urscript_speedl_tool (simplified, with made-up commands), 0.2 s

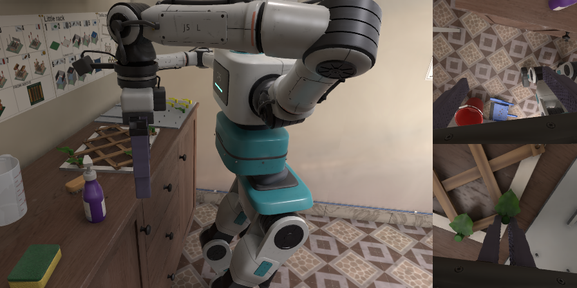R -300 488 1256, -1 100 0, -23 0 97, 13. L -127 291 498, 0 100 0, -20 0 98, 128. Base. Camera 529, 2 42 91, 100 -4 0

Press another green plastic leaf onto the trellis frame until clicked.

right: speedl(in_tool([0.002, -0.001, 0.026, 0.00, 0.00, 0.00]), a=5)
right: rq_move(255)
left: speedl(in_tool([0.000, 0.000, 0.000, 0.00, 0.00, 0.00]), a=5)
left: rq_move(0)
set_base([0.000, 0.000, 0.00])
